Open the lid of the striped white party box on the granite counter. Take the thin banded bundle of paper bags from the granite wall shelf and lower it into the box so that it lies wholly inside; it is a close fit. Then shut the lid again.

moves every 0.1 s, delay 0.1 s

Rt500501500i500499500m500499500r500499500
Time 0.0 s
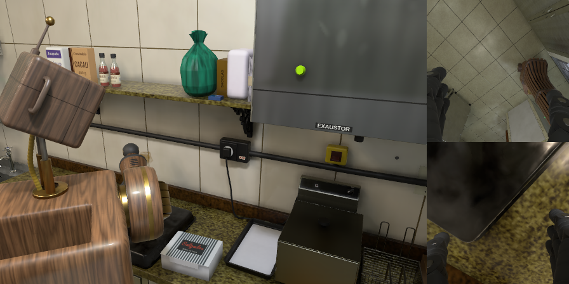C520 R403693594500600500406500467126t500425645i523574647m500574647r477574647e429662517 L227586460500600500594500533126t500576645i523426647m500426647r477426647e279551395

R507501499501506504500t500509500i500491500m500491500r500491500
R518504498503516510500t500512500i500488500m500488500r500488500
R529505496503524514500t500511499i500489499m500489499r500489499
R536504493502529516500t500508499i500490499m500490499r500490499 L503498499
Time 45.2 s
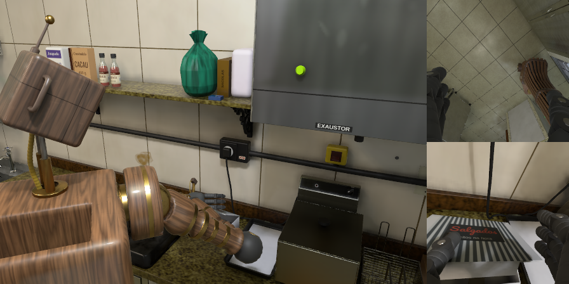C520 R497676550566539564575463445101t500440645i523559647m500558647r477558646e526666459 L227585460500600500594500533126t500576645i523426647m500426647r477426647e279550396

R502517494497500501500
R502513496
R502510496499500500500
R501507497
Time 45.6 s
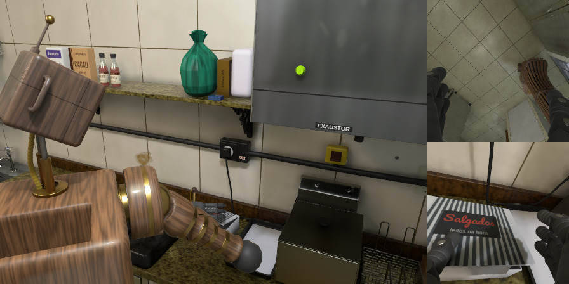C520 R498686545566542562576461447101t500440645i523559647m500558647r477558646e525668454 L227585460500600500594500533126t500576645i523426647m500426647r477426647e279550395

R501505498499500500500
R501505498
R501504499
R501503499
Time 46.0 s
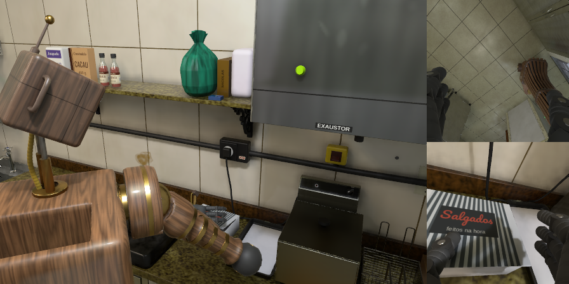C520 R498689544566543562575461448101t500440645i523559647m500558647r477558646e525669452 L227585460500600500594500533126t500576645i523426647m500426647r477426647e279550395

R501503499
R501503499499501500500
R501502498
R501502499
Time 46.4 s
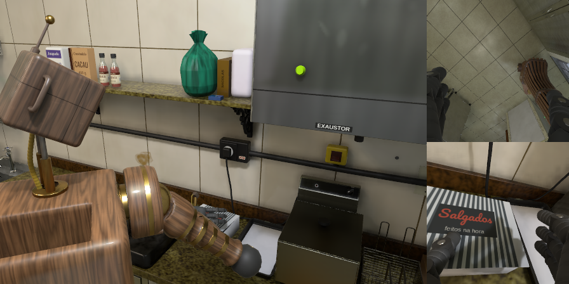C520 R499690544566544561575460447101t500440645i523559647m500558647r477558646e524670451 L227585460500600500594500533126t500576645i523426647m500426647r477426647e279551395

R501502499
R501502499
R501502499
R501502499
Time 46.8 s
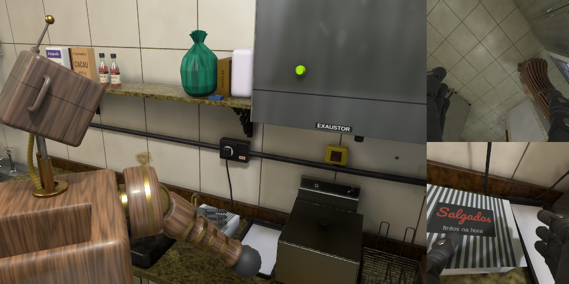C520 R499691543566544561575460447101t500440645i523559647m500558647r477558646e524670450 L227585460500600500594500533126t500576645i523426647m500426647r477426647e279550395

R501502499
R501500500
R500496500
R498488499501501500500
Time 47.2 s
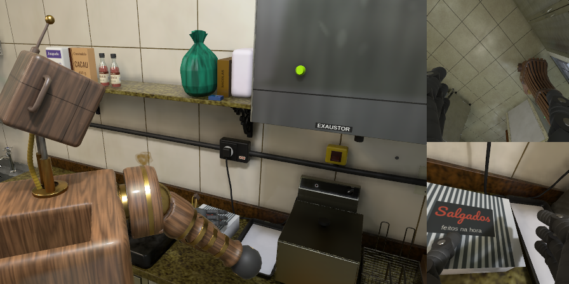C520 R500692543566544561575460447101t500440645i523559647m500558647r477558646e524669450 L227585460500600500594500533126t500576645i523426647m500426647r477426647e279551395

R497481499503502501500
R497478500506502501500
R497479500507502500500
R498487500504502500500
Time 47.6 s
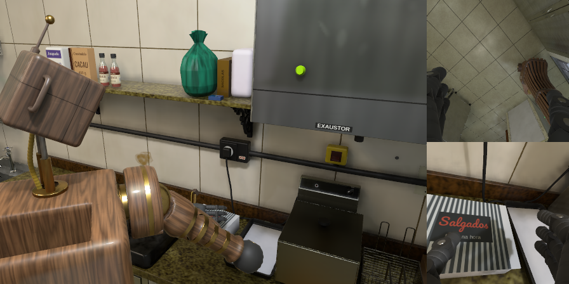C520 R499685543567541562574463444101t500440645i523559647m500558647r477558646e526667453 L227585460500600500594500533126t500576645i523426647m500426647r477426647e279550395

hold
hold
hold
hold
R509496519497503499500
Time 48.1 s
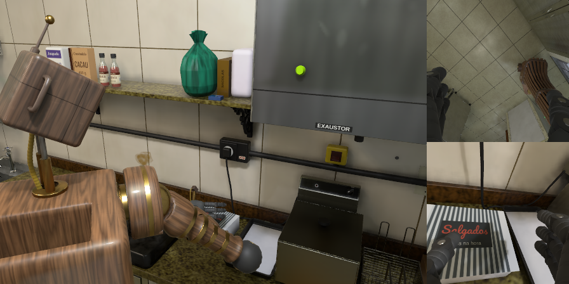C520 R498682543568539562573466441101t500440645i523559647m500558647r477558646e525668454 L227585460500600500594500533126t500576645i523426647m500426647r477426647e279551395

R518493540494507499500
R522493551491508500500
R524495553488508502500
R524504548483508503500
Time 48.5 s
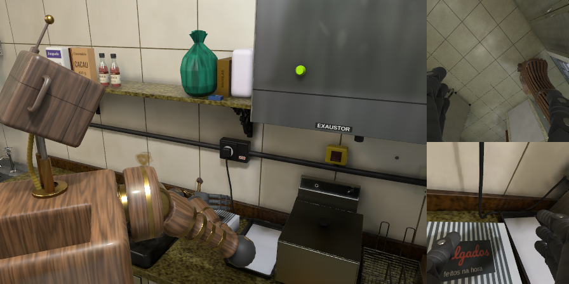C520 R503680554572542554569461439101t500440645i523559647m500558647r477558646e520671466 L227585459500600500594500533126t500576645i523426647m500426647r477426647e279551395

R522516541479508504500
R515524531478506505500
R507529518480503504500
R503528507483501503500
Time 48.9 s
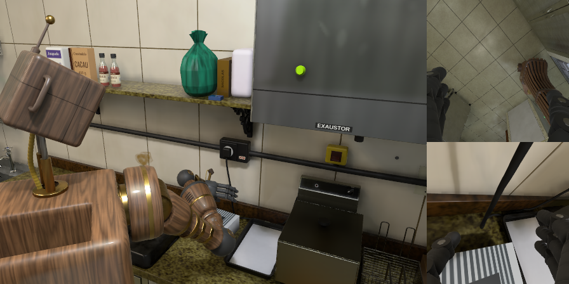C520 R514686575575560528563446445101t500440645i523559647m500558647r477558646e504677485 L227585460500600500594500533126t500576645i523426647m500426647r477426647e279551395

R504519501486500501500
R506508499489499500500
R507500497491498500500
R506496495492496501500
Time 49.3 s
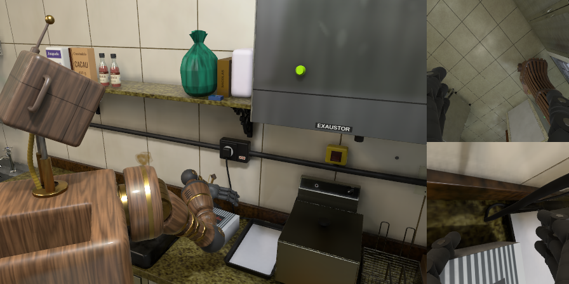C520 R516694577574566513564436458101t500440645i523559647m500558647r477558646e497678490 L227585460500600500594500533126t500576645i523426647m500426647r477426647e279550395

R504495495493495502500
R502497496495494503500
R499500496496493504500
R498501495495493505500
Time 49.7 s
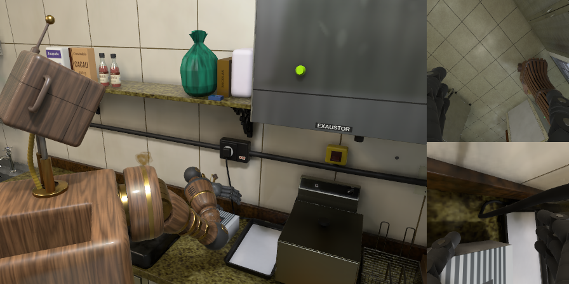C520 R517693575571569511569434469101t500440645i523559647m500558647r477558646e501676490 L227585460500600500594500533126t500576645i523426647m500426647r477426647e279551395

R498503493495492507500
R498504491494492508500
R498505490493492509500t500499501
R497506488492492510500
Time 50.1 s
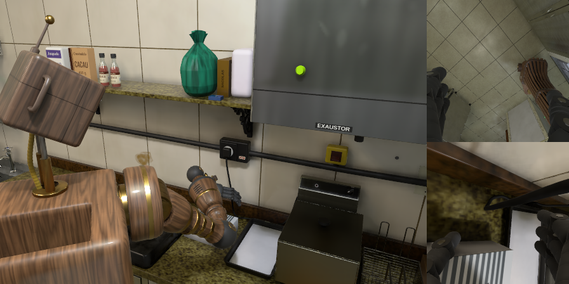C520 R516695573563577513578439483101t500440645i523559647m500558647r477558646e509671487 L227585460500600500594500533126t500576645i523426647m500426647r477426647e279550396

R496507486491492511500
R496507484490492512500
R494508482489492513500
R492509480488493514500
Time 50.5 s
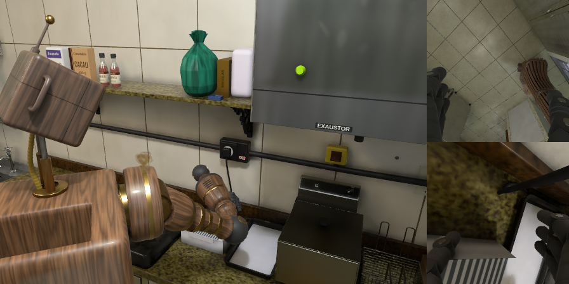C520 R514698567548587508588452500102t500439646i523559647m500558647r477558646e519663484 L227585460500600500594500533126t500576645i523426647m500426647r477426647e279551395

R491510477487494515500t500500499
R490510475487494515500
R488510473487494515500
R487509472488494514500
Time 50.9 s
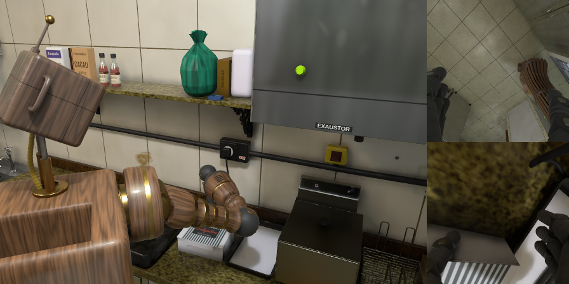C520 R510703556528596495595473517101t500440645i523559647m500558647r477558646e527653481 L227585460500600500594500533126t500576645i523426647m500426647r477426647e279551396

R487508472488494512500
R487507473489494510500
R488506475491495508500
R489506479492496507500
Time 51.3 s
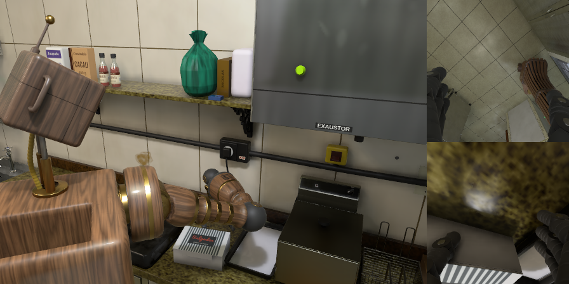C520 R504706544512597479596494528101t500440645i523559647m500558647r477558646e531646478 L227585460500600500594500533126t500576645i523426647m500426647r477426647e279551395

R491506483493497507500
R494506487495498506500
R498503494498499503500
Rt500499500
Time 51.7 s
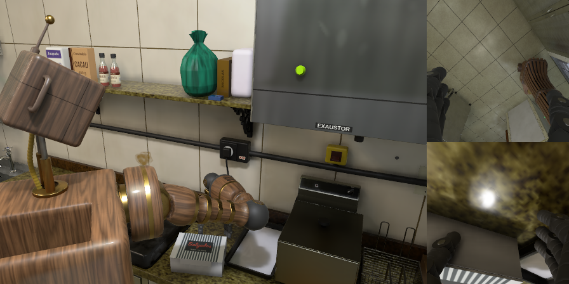C520 R500709536504595469594507533101t500440645i523559647m500558647r477558646e533644476 L227585460500600500594500533126t500576645i523426647m500426647r477426647e279550395

hold
hold
R501494507501499502500t500491500i500507500m500507500r500508500
R501488513501499504500t500484500i500511501m500511501r500512501
R500482515501499506500t500489501i500509501r500509501
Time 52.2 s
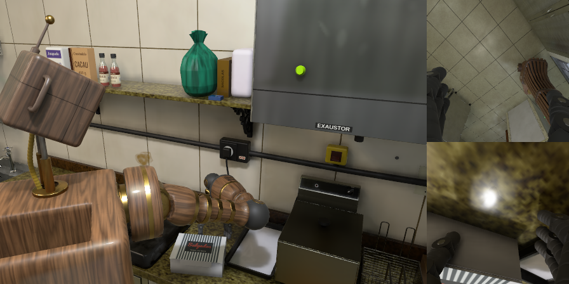C520 R500708537502595470594509533105t500438645i523560647m500560647r477560647e533644476 L227585460500600500594500533126t500576645i523426647m500426647r477426647e279551395

R499477514501499507500t500495501i500508500m500508500r500508500
R498471514500500507500t500497499i500505499m500505499r500505499
R496467513500500508500t500497499
R495465512501500509500
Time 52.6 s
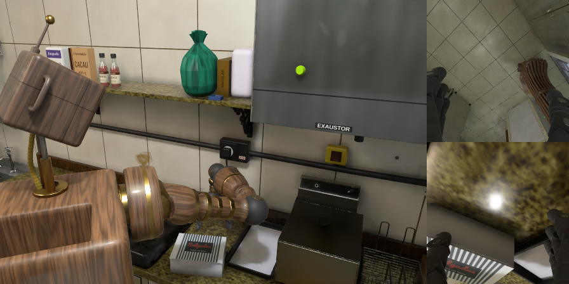C520 R499698544493595470592518534126t500427646i523573647m500572647r477572647e532642480 L227585460500600500594500533126t500576645i523426647m500426647r477426647e279551395

R495465511501500509500m500501500r500501500
R495468509501499508500
R496474507501499507500
R498485503500500504500
